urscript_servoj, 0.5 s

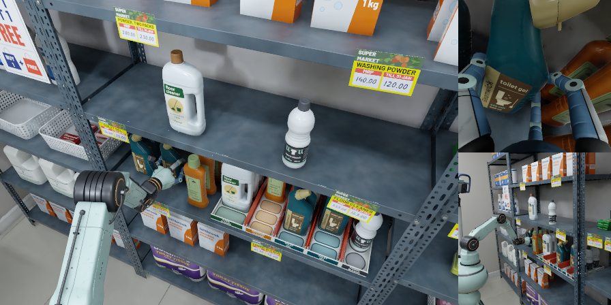R joints -23 55 92 32 -54 72, 734 198 109, 98 -6 -20, -5 -100 2, 73, tips 0 -86 143, 17 14 148, -20 15 147. Torso joints 313. Base. Camera -39 -378 1071, 66 30 -69, 41 -91 0
servoj([-0.3957, 0.9538, 1.6019, 0.5666, -0.9411, 1.2522])
rq_move(125)
set_thumb([0.000, -0.086, 0.143])
set_index([0.017, 0.014, 0.148])
set_middle([-0.020, 0.015, 0.147])
set_torso([0.313])
set_base([0.000, 0.000, 0.0000])

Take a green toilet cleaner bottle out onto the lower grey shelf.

servoj([-0.3950, 0.9537, 1.6034, 0.5647, -0.9407, 1.2568])
rq_move(81)
set_thumb([0.000, -0.104, 0.134])
set_index([0.027, 0.018, 0.146])
set_middle([-0.030, 0.019, 0.145])
set_base([0.000, 0.000, -0.0001])
